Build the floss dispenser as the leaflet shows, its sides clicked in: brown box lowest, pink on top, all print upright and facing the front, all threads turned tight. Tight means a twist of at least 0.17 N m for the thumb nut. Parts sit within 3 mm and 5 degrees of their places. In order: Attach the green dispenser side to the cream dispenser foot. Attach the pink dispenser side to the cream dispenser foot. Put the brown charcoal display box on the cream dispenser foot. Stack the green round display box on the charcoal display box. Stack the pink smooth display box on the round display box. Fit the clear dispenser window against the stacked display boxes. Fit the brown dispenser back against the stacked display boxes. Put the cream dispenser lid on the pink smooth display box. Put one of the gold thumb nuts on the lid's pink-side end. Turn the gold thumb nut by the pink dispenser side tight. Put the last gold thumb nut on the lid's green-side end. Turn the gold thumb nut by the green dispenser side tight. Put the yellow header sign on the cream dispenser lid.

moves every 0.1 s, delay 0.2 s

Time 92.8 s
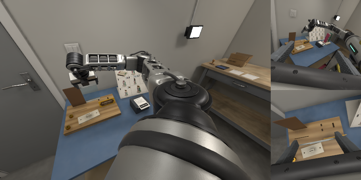C537 R432579364475583550589500545097e514542351 L401518207534516593594493466110e422565134 E434537

R550482507
R550482508
R550483509
R550484509
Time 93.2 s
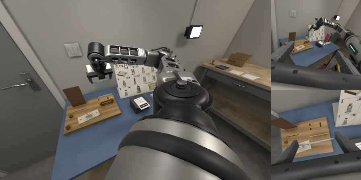C537 R454571366475583549589500546097e535538351 L401518207534516593594493466110e422565134 E434537

R549483510
R549484511
R550485511
R549485512e540499470
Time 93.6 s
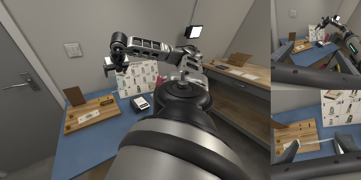C537 R476564370475583549589500546097e557534343 L401518207534516593594493466110e422565134 E434537

R549485513e535505470
R549486514
R549487515
R549487516
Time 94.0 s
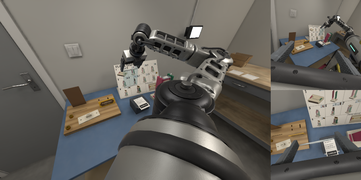C537 R500557376474583549589500546097e579535327 L401519207534516593594493467110e422566134 E434537

R549487517
R549488517e513506480
R549489518e510505484
R548490519e508504486
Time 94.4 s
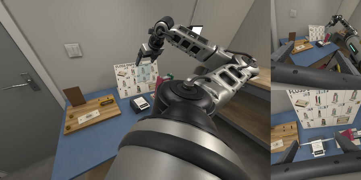C537 R519552382474583549589500546097e585536318 L401519207534516593594493466110e422566134 E434537

R548491520e505503491
R548493521
R548495522
R547499523
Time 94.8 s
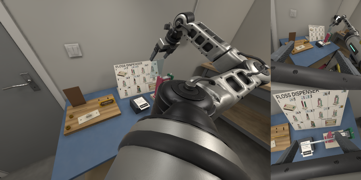C537 R543548392474583549589501546097e589538311 L401519207534516593594493467110e422566134 E434537

R544505522
R532511517500501499500
R519514511499502499500e498506503
R508509505e499504502
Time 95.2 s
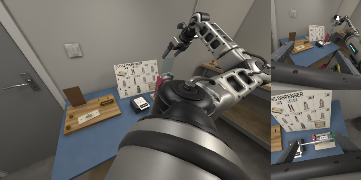C537 R561549400475584549589501545097e589537311 L401519207534516593594493467110e422565134 E434537

R502503501500501499500e500501500
hold
hold
R499502500
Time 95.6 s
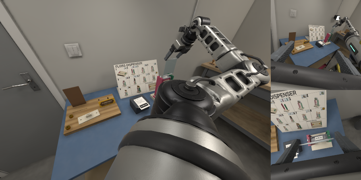C537 R563552402477584549590500544097e589539312 L401519207534516593594493467110e422565134 E434537

R500504499
R500505499
R500504500
R500502500
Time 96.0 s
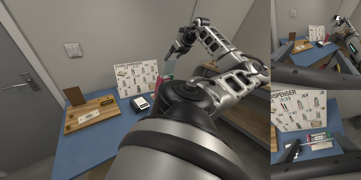C537 R563553401477584549590500544097e589539311 L401518207534516593594493467110e422565134 E434537

hold
hold
R500502499
R499504499
R499504500
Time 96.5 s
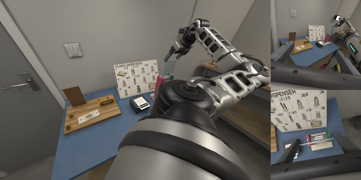C537 R563554401477584549590500544097e589539311 L401519207534516593594493467110e422565134 E434537

R500503500
R500504500
R500504500
R500504500
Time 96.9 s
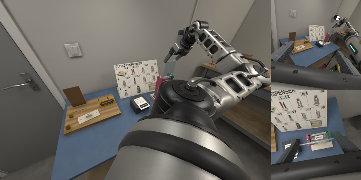C537 R563556401477584549590500544097e589540310 L401519207534516593594493467110e422565134 E434537

R500503500
hold
hold
hold
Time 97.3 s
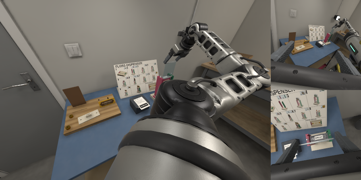C537 R563557401476584549590500544097e589541310 L401519207534516593594493467110e422565134 E434537

R500508500
R500517500
R500527500
R500534499e502514492
R500537499e501516493
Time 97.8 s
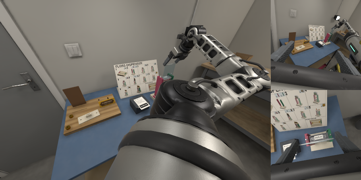C537 R563564401477584549590500544097e590543308 L401519207534516593594493467110e422565134 E434537

R500537500e500516494
R500533500
R500526500
R500517499
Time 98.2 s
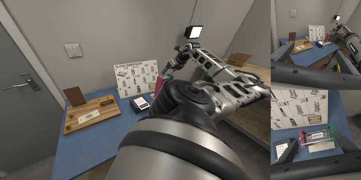C537 R563580401477584549590500544097e590550306 L401519207534516593594493467110e422566134 E434537

R500510499500500500513
R500504500
R500501500
hold
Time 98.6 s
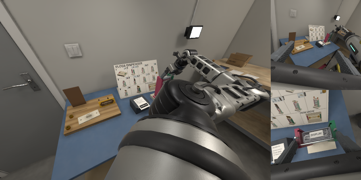C537 R563585401477584549590500544110e590552305 L401519207534516593594493467110e422566134 E434537

hold
hold
R501491498
R499482495
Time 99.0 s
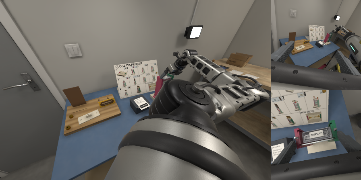C537 R563585401476584549590500544110e590552305 L401519207534516593594493467110e422566134 E434537

R486479492e501495500
R470480490e500496502
R457485491e499495505
R451490491501500501500e496495511
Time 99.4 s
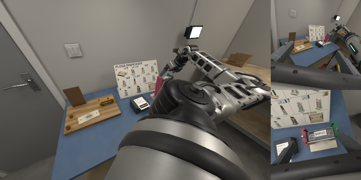C537 R559578399476584549590500544110e591550304 L401519207534516593594493467110e422566134 E434537

R449493491e495496513
R448494491e493495517
R448495491501499501500e491495519
R448496492e488493523
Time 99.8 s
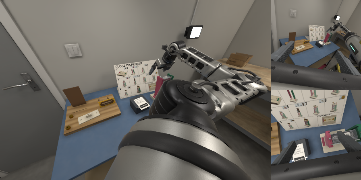C537 R535573394476583550590500544110e589547310 L401519207534516593594493467110e422566134 E434537

R449496492e485493526
R448497491501500501500e481495528
R448498491
R448498491
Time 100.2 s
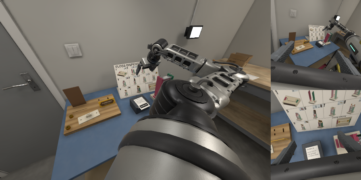C537 R512572391475582551590500544110e582544321 L401519207534516593594493467110e423566134 E434537

R448499491
R448500492501500501500
R449500492
R449500491
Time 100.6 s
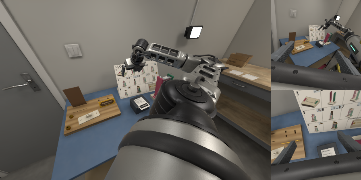C537 R492572387475582552590500544110e574541331 L401519207534516593594493467110e423566134 E434537

R449500491501500500500
R448501491
R448501492501500501500
R448502492501499501500
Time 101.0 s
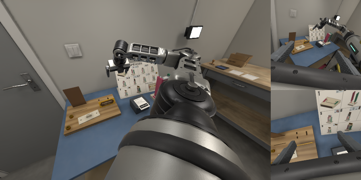C537 R467572383475581553590500544110e552536346 L401519207534516593594493467110e423566134 E434537

R449502491501499501500
R449503491501500501500
R448503492e449494504
R448504491501500501500e451494501
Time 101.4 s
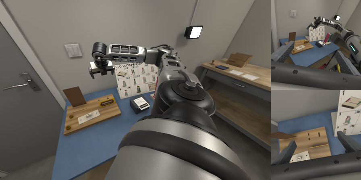C537 R447573380473580554590500544110e536535351 L401519207534516593594493467110e423566134 E434537

R449504491e451496497
R449506491501499500500
R449506492
R449506491
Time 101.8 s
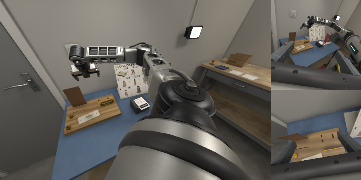C537 R421575376473579555590500544110e508533351 L401519207534516593594493467110e422566134 E434537

R450507492
R452508492501500501500
R462508494
R474506497502500501500
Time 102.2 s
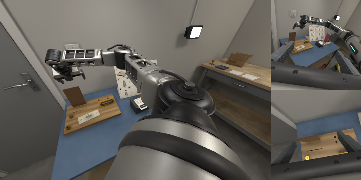C537 R402578373473579555590500544110e492534345 L401519207534516593594493467110e422566134 E434537

R488503500
hold
R500500500
R500500500
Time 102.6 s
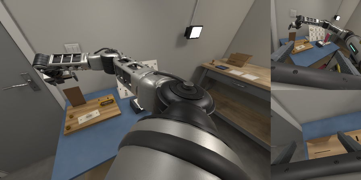C537 R393580372473578556590500544110e480535338 L401519207534516593594493467110e423566134 E434537

R500501500
R499507502500500501500
R499515504501500501500
R498523506
R497527506
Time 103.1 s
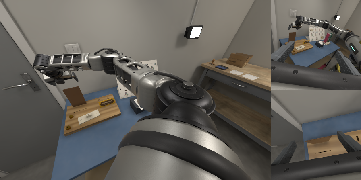C537 R392581372472578556590500544110e480536339 L401519207534516593594493467110e422566134 E434537

R497523506501499501500
R498516506
R499508504501500501500
hold
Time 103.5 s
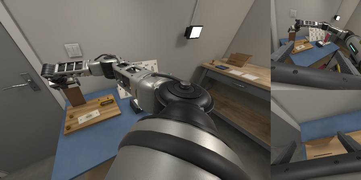C537 R391591374471577557589500545110e479541338 L401519207534516593594493467110e423566134 E434537

hold
R500500500500500500496
hold
hold
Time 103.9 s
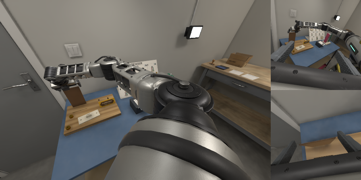C537 R391593375470576558589501545110e478542337 L401519207534516593594493467110e422566134 E434537

R500500500500500500496
hold
R500500500500500500496
hold
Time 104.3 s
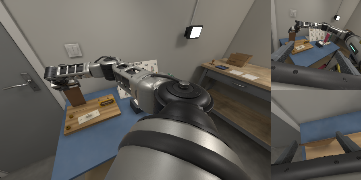C537 R391593375470576558589501545102e478542337 L401519207534516593594493467110e422566134 E434537

R500500500500500500496
hold
R500499500500500500496
hold
R500500500500500500505
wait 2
R500491500
R502482500
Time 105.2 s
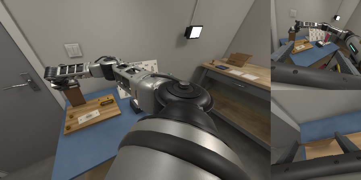C537 R391593375470576558589501545097e478542337 L401519207534516593594493467110e422566134 E434537

R511476502
R523476505
R535477508e536485521 Le500500500
R544481510
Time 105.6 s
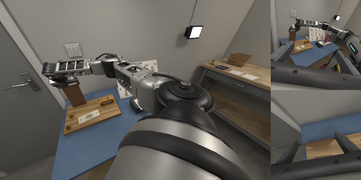C537 R394586376470576558589501545097e484538341 L401519207534516593594493467110e423566134 E434537

R548483511
R548483511
R548483511
R548484510
